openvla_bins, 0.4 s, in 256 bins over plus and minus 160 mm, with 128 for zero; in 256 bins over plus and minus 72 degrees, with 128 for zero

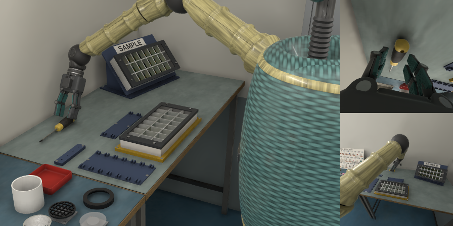R -400 0 1746, -21 97 -7, 92 18 -35, 50. Base. Camera 790, 2 -91 -42

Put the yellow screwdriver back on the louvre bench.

131 71 106 128 128 128 113 128 128 128
